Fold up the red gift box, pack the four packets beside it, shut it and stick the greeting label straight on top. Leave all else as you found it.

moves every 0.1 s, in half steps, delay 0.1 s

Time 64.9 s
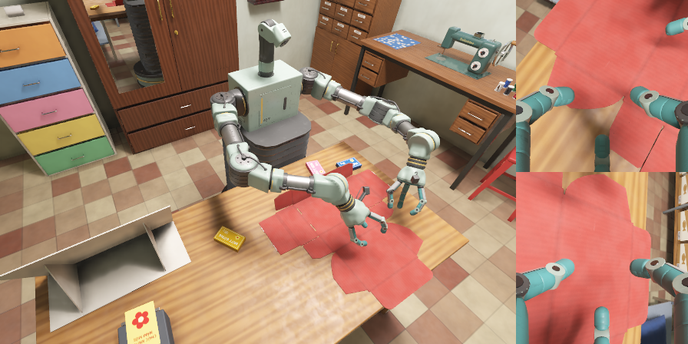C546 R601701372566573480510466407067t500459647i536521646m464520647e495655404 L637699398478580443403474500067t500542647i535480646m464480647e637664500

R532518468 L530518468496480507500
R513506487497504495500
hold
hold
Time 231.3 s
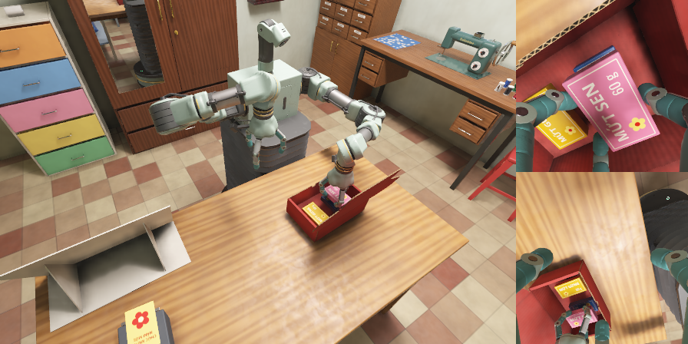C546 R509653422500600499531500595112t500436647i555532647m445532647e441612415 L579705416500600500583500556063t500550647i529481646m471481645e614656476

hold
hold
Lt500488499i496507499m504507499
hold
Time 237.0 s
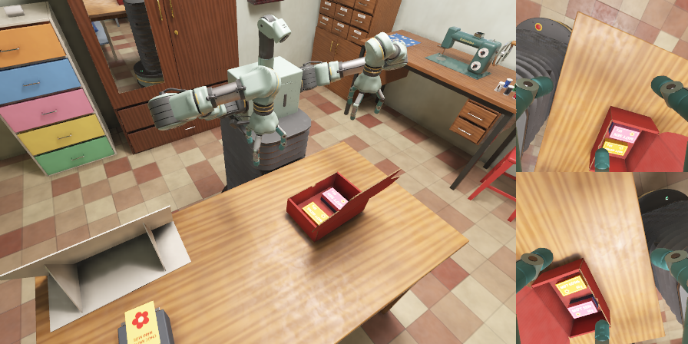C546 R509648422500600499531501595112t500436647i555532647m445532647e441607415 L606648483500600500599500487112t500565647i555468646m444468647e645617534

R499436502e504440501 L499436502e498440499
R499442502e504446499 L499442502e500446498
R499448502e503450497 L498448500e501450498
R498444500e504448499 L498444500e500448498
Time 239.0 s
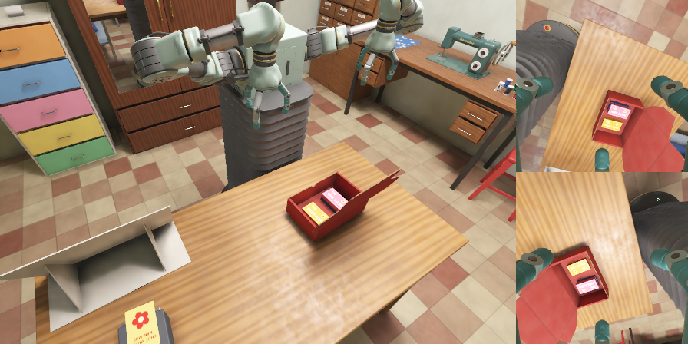C546 R509613422500600499531500595112t500436647i555532647m445532647e441572415 L606613483500600500599500487112t500565647i555468646m444468647e645582534

B499498501
B496490508
B492476519
B487460530
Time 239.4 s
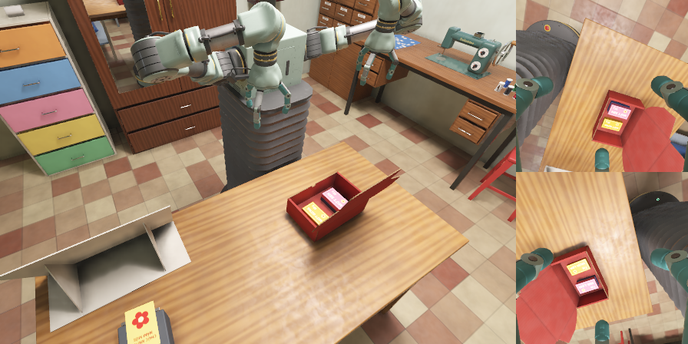C546 R509613422500600499530501595112t500436647i555532647m445532647e440572414 L605614484500600500599500488112t500565647i555468646m444468647e644582535

B484449538
B482443542
B482444542
B484450537
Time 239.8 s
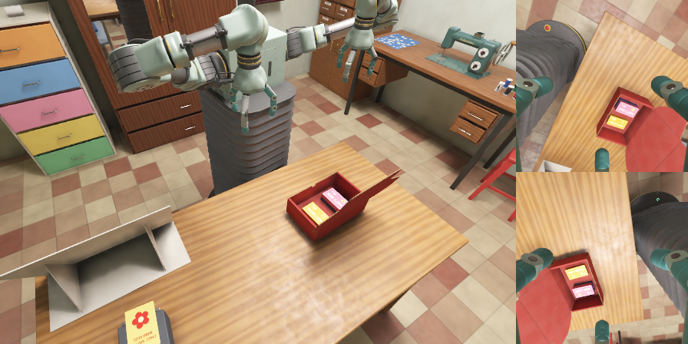C546 R497613416501600499520500598112t500436647i555532647m445532647e432572403 L586613488501600500600499498112t500565647i555468646m444468647e624581542

B488462529
R516496507500500502500 B493477517
B496489509
B496487510
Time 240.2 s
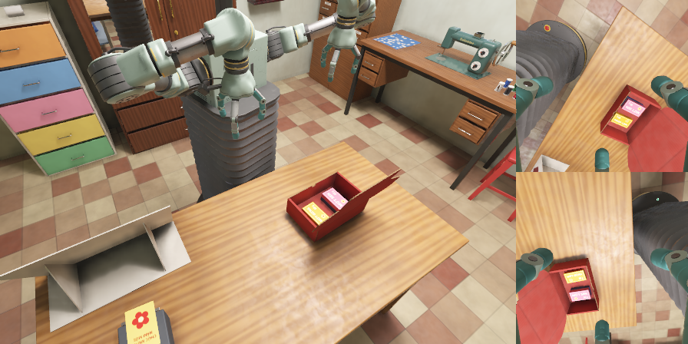C546 R492613411501600500513500599112t500436647i555532647m445532647e429572392 L575613490501600500600499505112t500565647i555468646m444468647e606582548

B493474520
B489459531
R473500490 B486449539
B484443542
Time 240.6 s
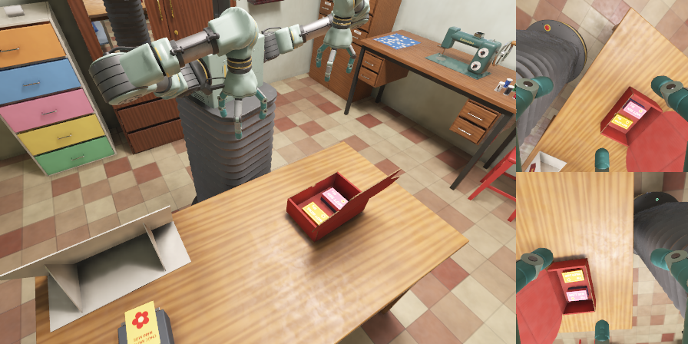C546 R491613409499600499506501600112t500436647i555532647m445532647e426572386 L569614493500600499599500512112t500565647i555468646m444468647e596582550

L491494496 B485444541
B487452536
B490465528
B494480516
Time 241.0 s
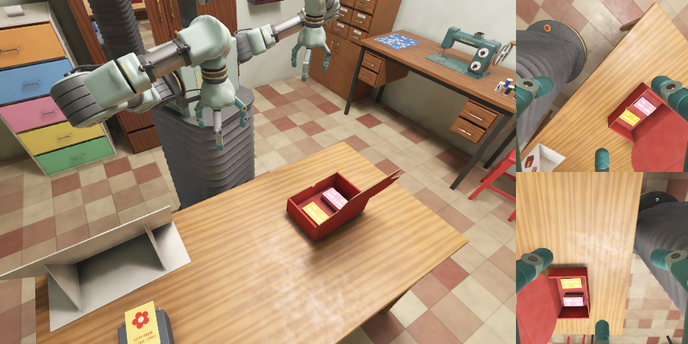C546 R480614398501600500496500600112t500436647i555532647m445532647e421572370 L549612490501600500597499522112t500565647i555468646m444468647e572582552

B496489509
B493486512
B486473523
B479459534
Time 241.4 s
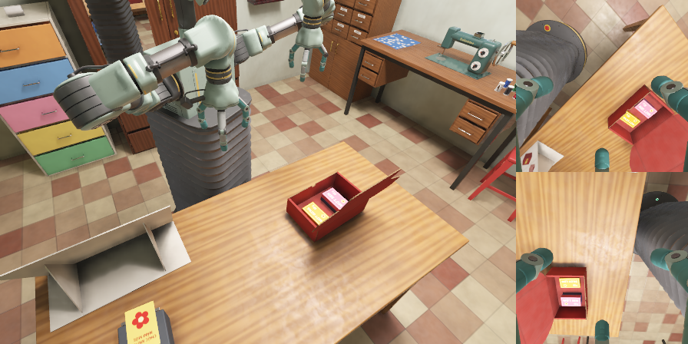C546 R482613399499600499492500600112t500436647i555532647m445532647e421572366 L547614493499600500596501526112t500565647i555468646m444468647e563582554

B475450541
B473446544
B474449542
B478457536
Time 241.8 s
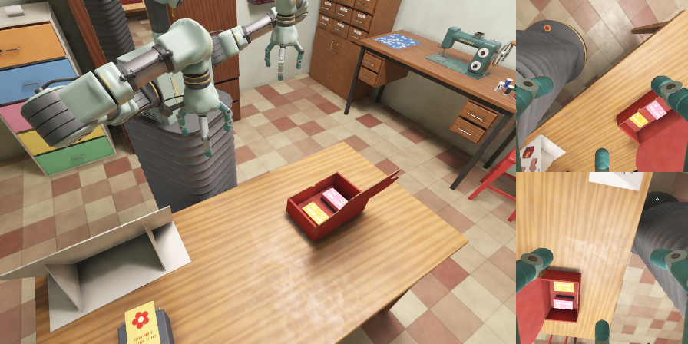C546 R469613391501600500481500598112t500436647i555532647m445532647e415572354 L524612492501600500593499537112t500565647i555468646m444468647e539581555

B485471525
B493486513
B494491508
B487485515
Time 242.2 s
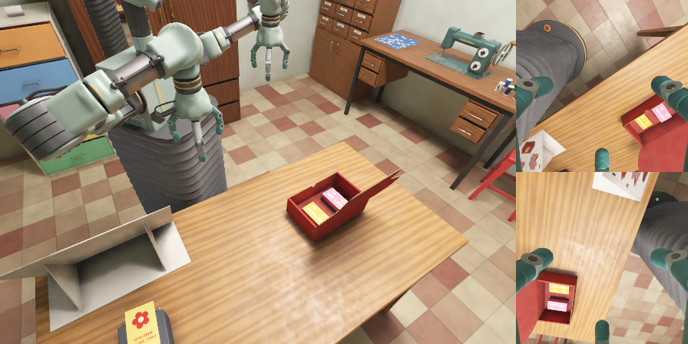C546 R467613388500600500475500597112t500436647i555532647m445532647e415572347 L515613492501600500590499543112t500565647i555468646m444468647e521582558

B476472527
B468462536
B462455541
B461454542
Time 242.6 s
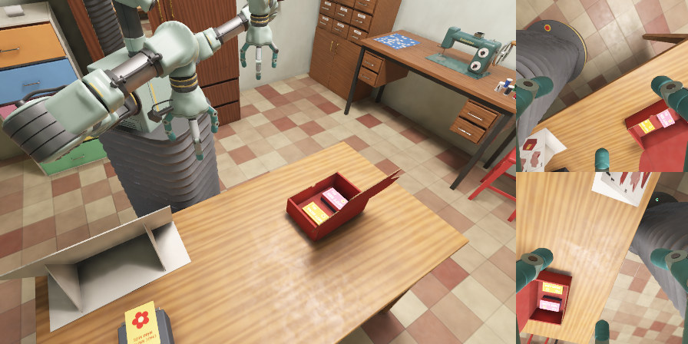C546 R461613388500600500467500595112t500436647i555532647m445532647e411572341 L501613496500600500587500549112t500565647i555468646m444468647e505581559

B465458540
B473467532
B483479521
hold
